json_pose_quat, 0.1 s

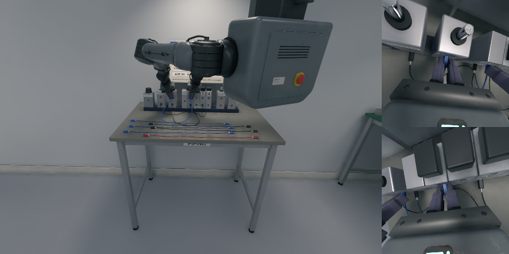R 658 26 129, 53 -3 -85, -39 -90 -21, 13. L 715 160 125, 38 -37 -85, -39 -89 21, 13. Base. Camera -524 539 504, 82 -36 -44, -39 -92 2
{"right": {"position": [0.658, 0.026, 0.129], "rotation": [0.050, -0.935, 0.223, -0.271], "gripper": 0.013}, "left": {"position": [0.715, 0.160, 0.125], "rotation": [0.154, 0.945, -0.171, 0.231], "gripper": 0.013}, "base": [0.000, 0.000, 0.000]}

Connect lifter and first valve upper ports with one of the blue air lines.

{"right": {"rotation": [0.049, -0.935, 0.224, -0.271], "gripper": 0.025}, "left": {"position": [0.714, 0.161, 0.126], "rotation": [0.155, 0.945, -0.171, 0.233], "gripper": 0.025}}
